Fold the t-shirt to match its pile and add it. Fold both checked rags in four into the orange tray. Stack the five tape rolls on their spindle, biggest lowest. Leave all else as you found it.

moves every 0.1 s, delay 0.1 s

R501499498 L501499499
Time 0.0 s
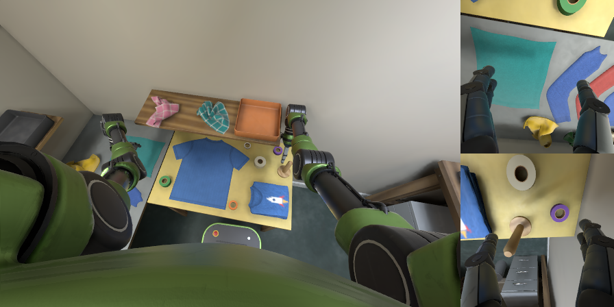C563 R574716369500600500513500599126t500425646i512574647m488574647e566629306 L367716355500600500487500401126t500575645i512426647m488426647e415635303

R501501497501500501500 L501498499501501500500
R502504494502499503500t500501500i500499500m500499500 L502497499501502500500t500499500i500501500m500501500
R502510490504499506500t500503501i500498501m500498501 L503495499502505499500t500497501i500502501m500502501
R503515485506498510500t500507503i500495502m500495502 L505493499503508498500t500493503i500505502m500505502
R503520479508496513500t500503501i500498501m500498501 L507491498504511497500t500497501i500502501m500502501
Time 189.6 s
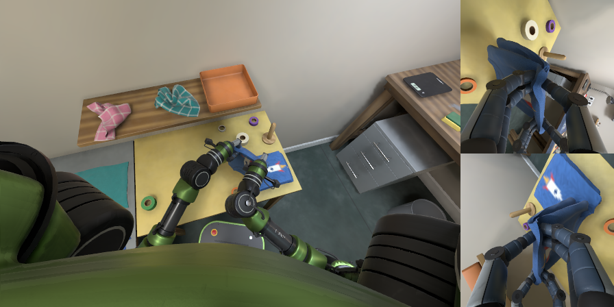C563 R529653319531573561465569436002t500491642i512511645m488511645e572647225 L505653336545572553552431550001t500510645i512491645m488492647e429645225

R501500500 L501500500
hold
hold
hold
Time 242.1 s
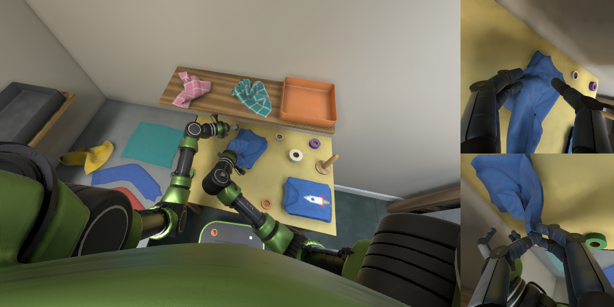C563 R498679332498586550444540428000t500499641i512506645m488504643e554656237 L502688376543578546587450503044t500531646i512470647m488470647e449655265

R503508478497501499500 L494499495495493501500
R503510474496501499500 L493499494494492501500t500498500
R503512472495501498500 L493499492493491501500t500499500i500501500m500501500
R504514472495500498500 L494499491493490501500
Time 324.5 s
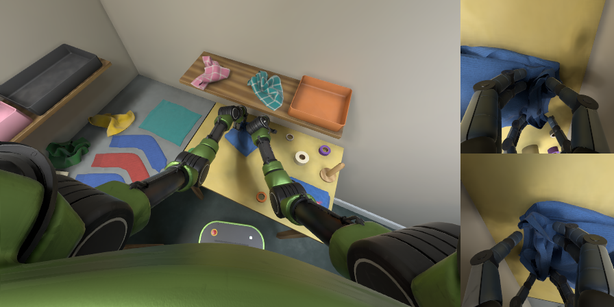C563 R542710390507597521451522416048t500467646i512532646m488532646e547644279 L517709404517597516557477579030t500523645i512475646m488475647e467637303

R496499488 L496499488
R494500485 L495499484
R494499483 L494499482
R493500481 L493499481
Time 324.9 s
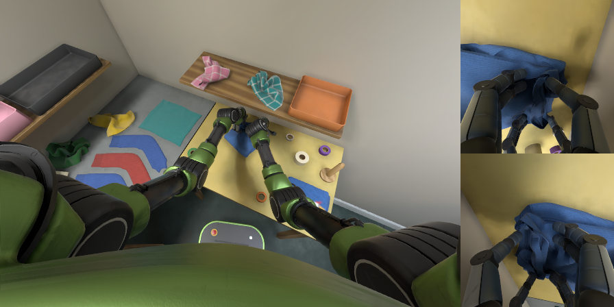C563 R540710385507597521451522416048t500467646i512532646m488532646e547646275 L515709400517597516557477579030t500523645i512475646m488476646e465640298

R493499480 L492500480
R493500480 L492499480
R493499480 L493500480
R493500480 L493499480
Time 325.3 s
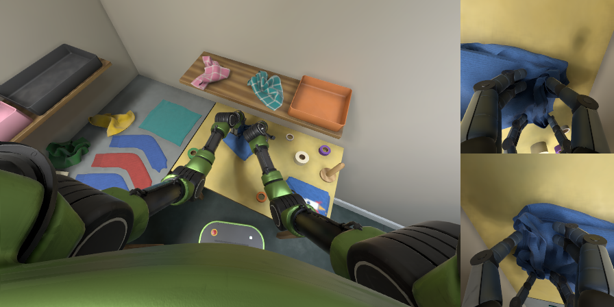C563 R538710380507597522451522416048t500467646i512532646m488532646e548649269 L513709394517597516557477579030t500523645i512475646m488476646e462644291

R493499480 L493500480
R493500480 L493499480
R492499480 L493500480
R493500480 L493499480
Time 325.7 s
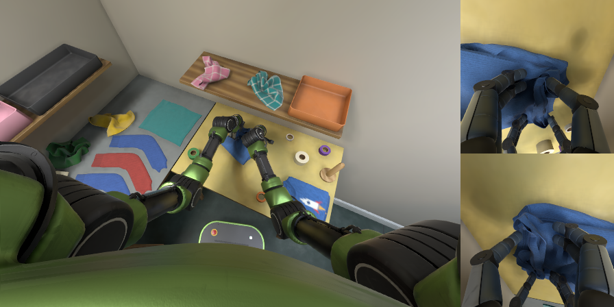C563 R536710373507597522451522416048t500467646i512532646m488532646e548650264 L511709388517597516557477579030t500523645i512475646m488476646e460648285

R493500480 L493499480
R493500480 L492500480
R493499480 L493500481
R493499480 L492500481
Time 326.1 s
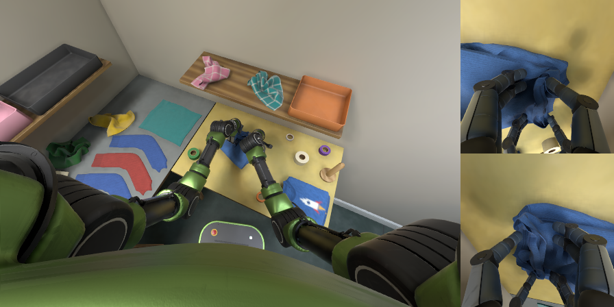C563 R534710367507597522451522416048t500467646i512532646m488532646e549652259 L509709382517597516557477579030t500523645i512475646m488476646e458650279

R493499481 L493499480
R492500480 L493499480
R493500480 L493500480
R493500480 L493500480
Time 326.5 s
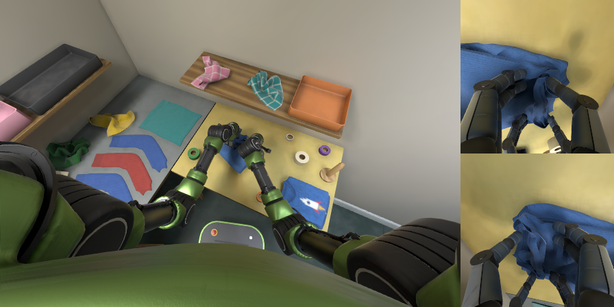C563 R532710361507597522451522416048t500467646i512532646m488532646e550653254 L506709376517597516557477579030t500523645i512475646m488476646e455652272

R493500480 L493500480
R493500480 L493499480
R493500481 L493499481
R493500482 L493499482
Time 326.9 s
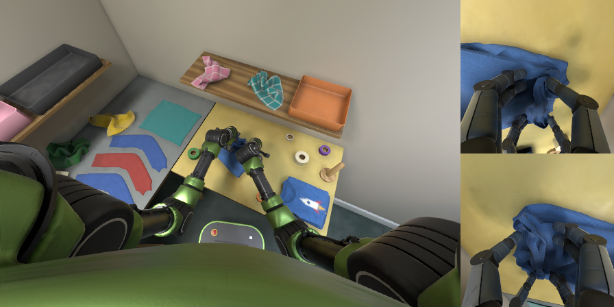C563 R529710355507597522451522416048t500467646i512532646m488532646e551654249 L504709369517597516557477579030t500523645i512475646m488476646e453653266

R494499484 L494500484
R496500487 L495500487
R497499491 L497499491
R498499495 L498500494
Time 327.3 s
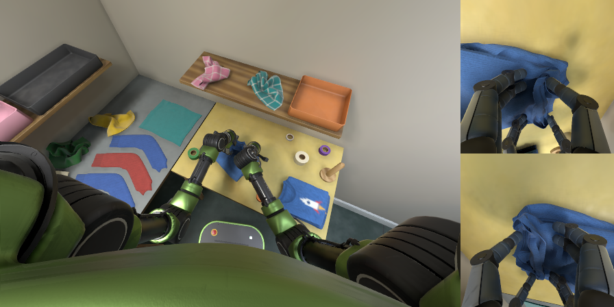C563 R528710351507597522451522416048t500467646i512532646m488532646e552654246 L502709365517597516557477579030t500523645i512475646m488476646e451654262

hold
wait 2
L502497500501501499500m500499500
L503495501503503498500t500502501i500499500
L504494501504504498500t500507501i500495500m500495500
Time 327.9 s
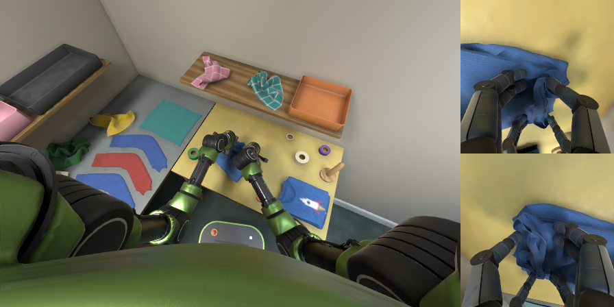C563 R527710351507597521451522416048t500467646i512532646m488532646e552654246 L503709365518597516557476578030t500523645i512475646m488475647e451654262

L504494502505504498500i500497500m500497500
L505494503505505497500t500512500i500490500m500490500
L506494503505506497500t500504500i500497500m500497500
L507495504505507497500t500510500i500490500m500490500
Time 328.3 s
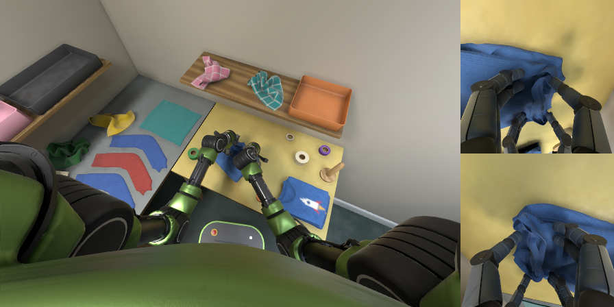C563 R527710351507597521451522416048t500467646i512532646m488532646e552654246 L504707366521596520560471575045t500532646i512469646m488470647e451654261

L507495504504507497500
L506496504m500493500
L505497503501503498500
L505498503500502499500
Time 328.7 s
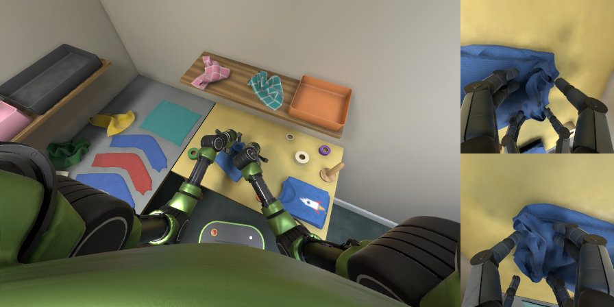C563 R527710351507597521451522416048t500467646i512532646m488532646e552654246 L506706368525594522564466569060t500539646i512462646m488462647e451654262

L505498504500502500500
L507498505
L508499506500502501500
L508498506499502501500
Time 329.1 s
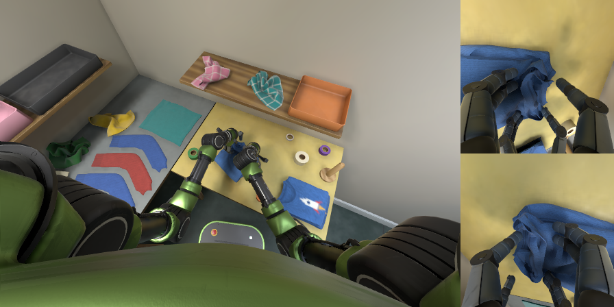C563 R527710351507597521451522416048t500467646i512532646m488532646e552654246 L508705369526594522566466568061t500540646i512462646m488461647e452654265

L508498507499502501500
L509498507498501501500
L509499508498501502500
L509498508
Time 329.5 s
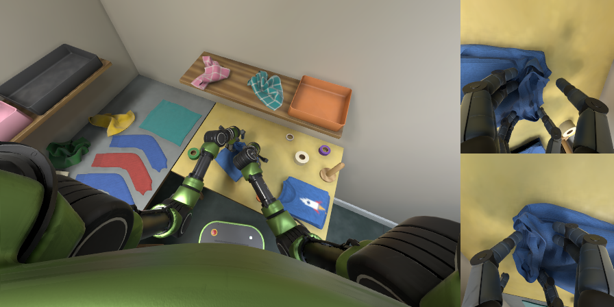C563 R527710351507597521451522416048t500467646i512532646m488532646e552654246 L511705372525595520567468567061t500540646i512461646m488461647e454653269

L508499507498500502500
L507498507
L506499506499500502500
L505499505
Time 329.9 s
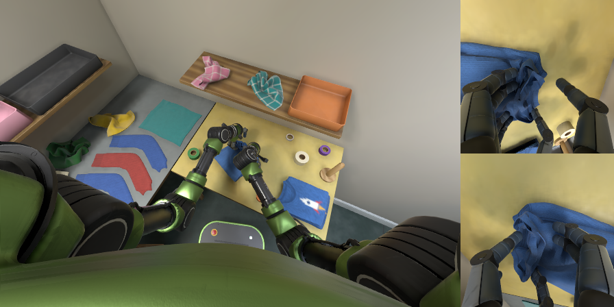C563 R527710351507597521451522416048t500467646i512532646m488532646e552654246 L513705374523596518568471568061t500540646i512461646m488461647e456652273

L504498504499500501500
hold
hold
hold
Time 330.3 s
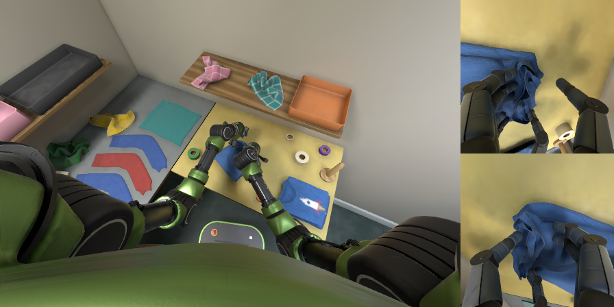C563 R527710351507597521451522416048t500467646i512532646m488532646e552654246 L514705376522596517568472568061t500540646i512461646m488461647e457651275

hold
R500499499501501500500 L500500499500500501500
Rt500499499i500501500m500501500 L500501499499500502500t500499500m500501500
R500498499502501501500 L500503499497500503500t500496499i500503500m500503500
R500498500502502501500t500498500i500502500m500502500 L500504500495500504500t500498500
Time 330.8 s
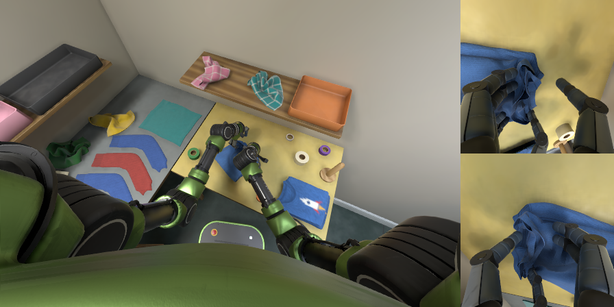C563 R527710351507597523450523416049t500466645i512533646m488532646e552654246 L514706376520597515569475568058t500538645i512462646m488462647e457651275

R501497500503503501500 L501505500493500505500t500495499i500504500m500504500
R501497501503503501500t500498500i500502500m500503500 L501507500491500506500t500499500m500502500
R501496500503503501500i500502500 L501507500491501507500t500496500i500502500m500503500
R501496501503504501500t500498500i500502500 L500507500490501507500t500500501i500501500m500501500
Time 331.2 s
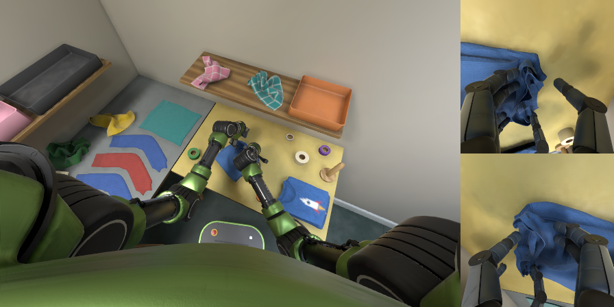C563 R528709351507597525447525419052t500465645i512534646m488534646e553654245 L514708376515599507570485570053t500535645i512465646m488465647e459649280

R501496501503504501500i500502500m500502500 L500506500491500507500
R501496501503504501500t500498500i500502500m500502500 L500506500491500508500t500501500i500501500
R501497501502503501500t500498500i500502500 L501506500491500508500
R501497501502503501500t500498500i500502500m500502500 L501506500491500508500m500501500
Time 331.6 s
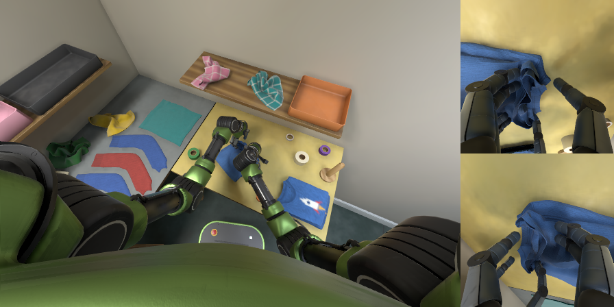C563 R528708351507596528444526422056t500463645i512536646m488536646e553654245 L514710376506600497571498571053t500535646i512465647m488466647e463646286

R501497501502503500500 L500505500492500507500
R501497501502503500500 L500504500493500506500
Rt500499500i500501500 L500503500494500505500
R501498500501502501500 L500502499
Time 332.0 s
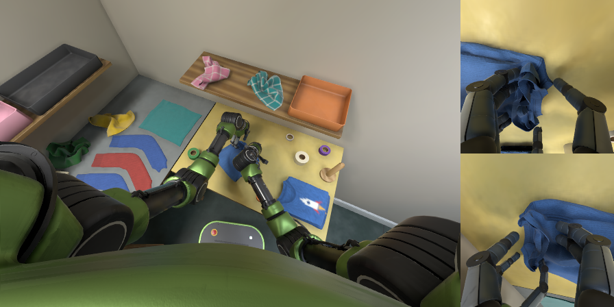C563 R528707352507595529441528424058t500462645i512537646m488537646e552654245 L514712376499599488571509570052t500535645i512466647m488466647e466643292

L500501499498500502500
R503499501 Li500501500
R504499502500501500500
R505499504499502500500t500501500i500499500m500499500
